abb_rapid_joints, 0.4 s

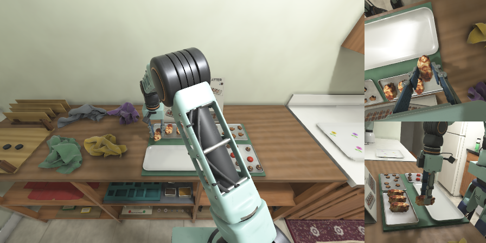R joints -33 42 -7 83 5 54 23, 535 274 989, 1 0 -100, -3 100 0, 40. Torso joints 427. Base. Camera 3 135 1569, 73 0 -68, 1 -100 0
MoveAbsJ [-32.9,42.5,-6.6,83.4,5.4,53.9,23.1], vmax, fine, tool0;
g_MoveTo 39.6;
Set_torso [426.9];
Set_base [0.0,0.0,0.0];

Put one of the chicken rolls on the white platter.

MoveAbsJ [-37.1,32.9,-6.4,105.5,5.3,41.9,27.1], vmax, fine, tool0;
g_MoveTo 39.0;
Set_base [-0.2,0.0,0.0];
